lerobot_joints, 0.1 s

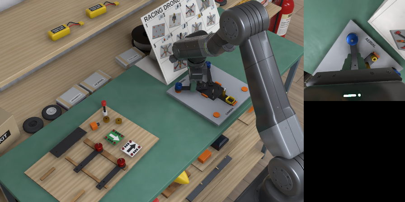R joints 14 52 77 0 52 -60, 589 -197 897, 1 0 -100, 72 -69 0, 17. Torso joints 497. Base. Camera -73 733 2004, 47 -50 -73, -72 -70 1
{"j1.pos": 13.9, "j2.pos": 51.6, "j3.pos": 76.5, "j4.pos": 0.4, "j5.pos": 51.6, "j6.pos": -60.3, "grip.pos": 15, "t1.pos": 496.5, "forward.pos": 0.0, "left.pos": 0.0, "turn_left.pos": 0.0}

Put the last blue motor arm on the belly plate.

{"j1.pos": 13.9, "j2.pos": 52.0, "j3.pos": 76.6, "j4.pos": 0.4, "j5.pos": 51.0, "j6.pos": -60.3, "grip.pos": 0, "t1.pos": 496.6, "forward.pos": 0.1, "left.pos": 0.2, "turn_left.pos": 0.0}
